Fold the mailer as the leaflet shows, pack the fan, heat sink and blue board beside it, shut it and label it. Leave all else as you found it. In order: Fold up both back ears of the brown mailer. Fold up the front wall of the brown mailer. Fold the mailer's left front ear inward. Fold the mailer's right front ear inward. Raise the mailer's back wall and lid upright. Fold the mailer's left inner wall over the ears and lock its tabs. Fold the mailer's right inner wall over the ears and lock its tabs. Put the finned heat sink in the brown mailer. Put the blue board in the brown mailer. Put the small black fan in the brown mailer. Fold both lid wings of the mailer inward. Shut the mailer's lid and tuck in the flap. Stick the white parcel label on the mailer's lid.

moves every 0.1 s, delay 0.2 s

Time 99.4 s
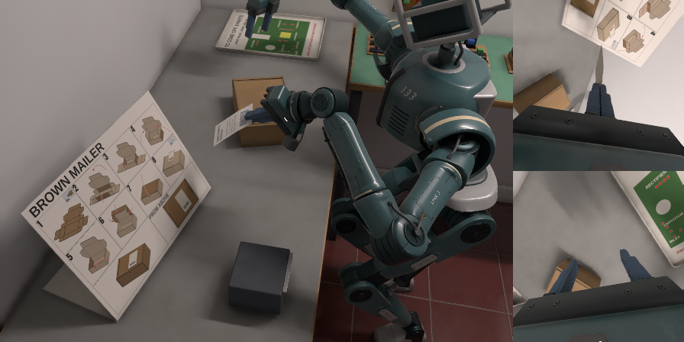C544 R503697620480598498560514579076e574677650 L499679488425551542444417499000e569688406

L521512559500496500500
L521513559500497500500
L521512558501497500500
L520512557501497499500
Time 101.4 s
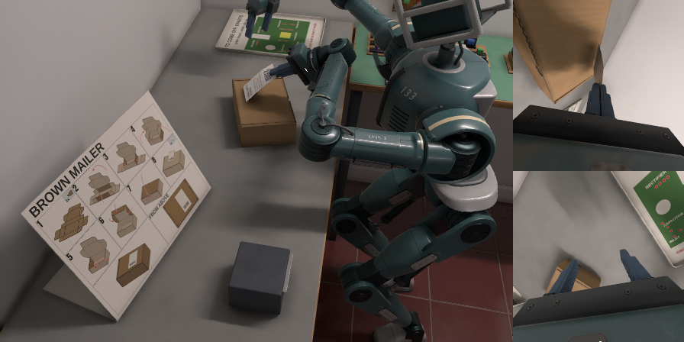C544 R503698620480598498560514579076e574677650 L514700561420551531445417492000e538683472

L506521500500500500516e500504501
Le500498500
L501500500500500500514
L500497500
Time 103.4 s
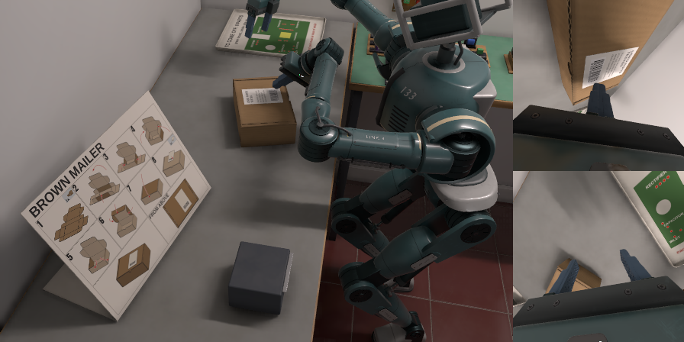C544 R503698620480598498560514579076e574677650 L517713567439571535422439489000e538686475

L491492499
L482484498
L478495497
L480511497
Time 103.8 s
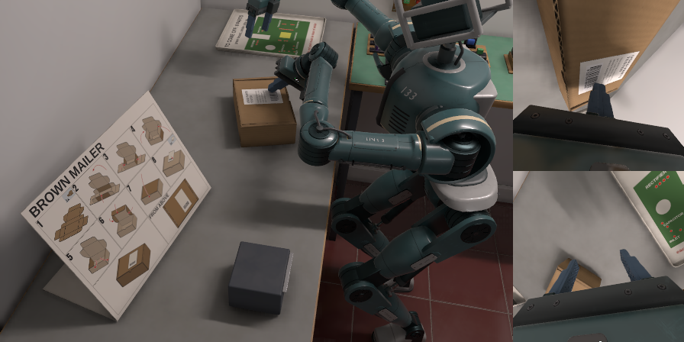C544 R503697620480598498560514579076e574677650 L513714567439571535422438489000e538687474

L488514498
L495505499
L491492499
L482485498
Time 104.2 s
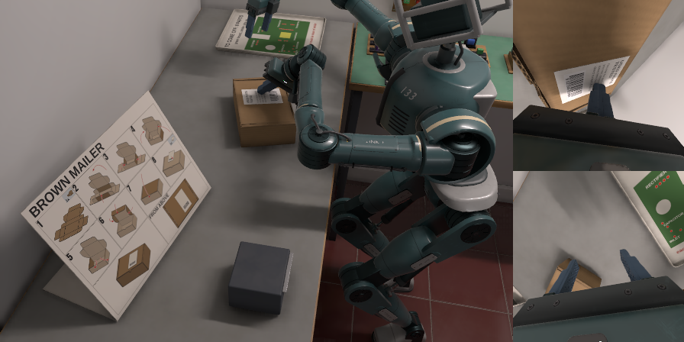C544 R503697620480598498560514579076e574677650 L506716566439571535422438489000e538688472

L478496498
L480511497
L488513498
hold
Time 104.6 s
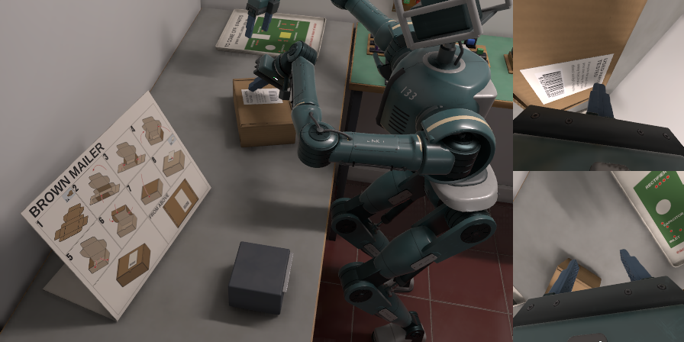C544 R503697620480598498560514579076e574677650 L499714565439571535422438489000e538687472

L499494500
L499485500
L500485500
hold
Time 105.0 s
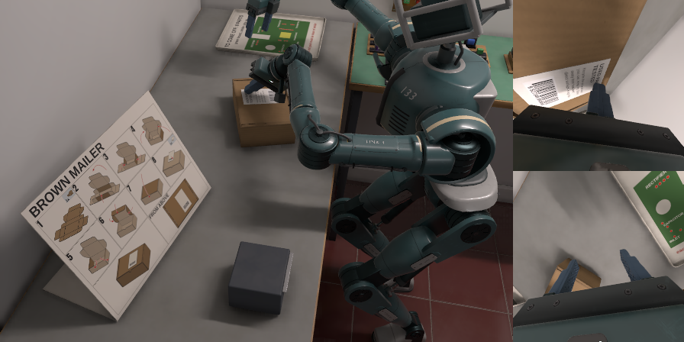C544 R503698620480598498560514579076e574677650 L497714564439571535422438489000e538688471

hold
L500499501
hold
hold
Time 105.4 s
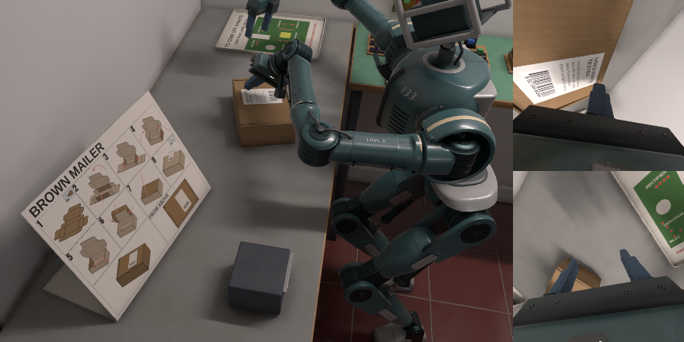C544 R503698620480598498560514579076e574677650 L497711564439571535422438489000e538686472

L514478497500500500540
L529457493500500500540
L535457478500500500540
L533468461500500499540
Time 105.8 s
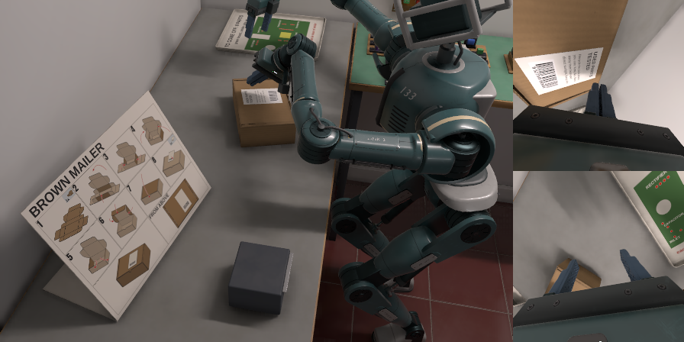C544 R503698620480598498560514579076e574677650 L501704564439571535422438489007e538684471

L531474454500500499540
L529477458e504494468
L519486473e503498481
L507496488e502498492
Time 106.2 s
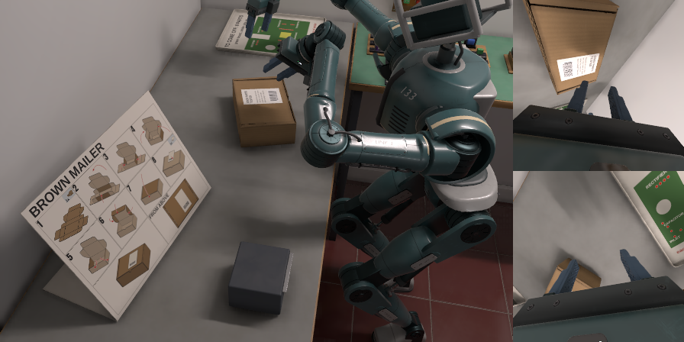C544 R503697620480598498560514579076e574677650 L515690548439571535422438489043e539676460

L501500497
hold
hold
hold
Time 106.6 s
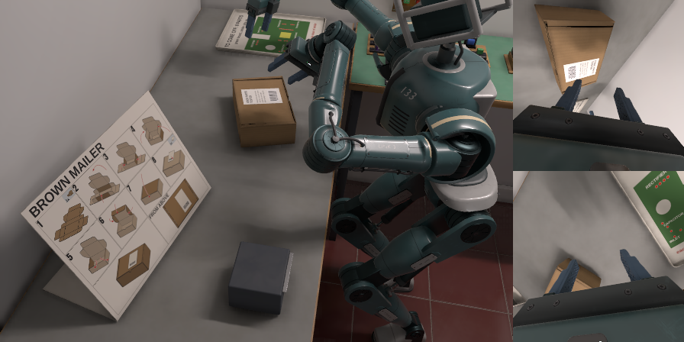C544 R503698620480598498560514579076e574677650 L519687543439571535422438490060e540675454

hold
hold
hold
hold
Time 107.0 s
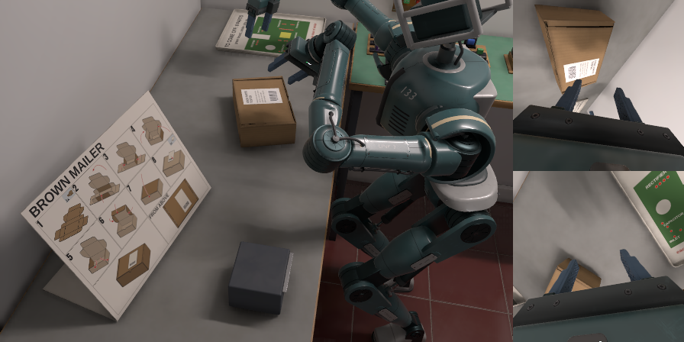C544 R503697620480598498560514579076e574677650 L519687543439571535422439489060e540675454

hold
hold
hold
hold
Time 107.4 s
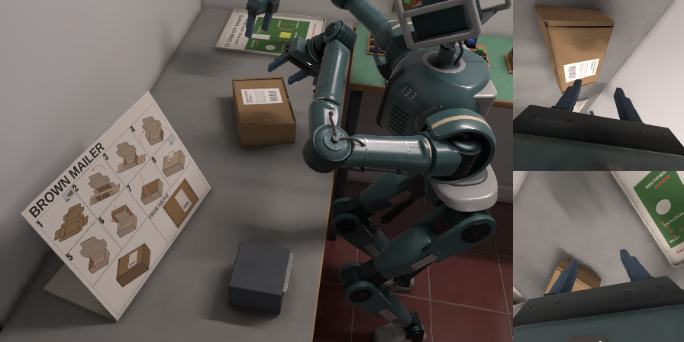C544 R503697620480598498560514579076e574677650 L519687543439571535422439489060e540675454

done
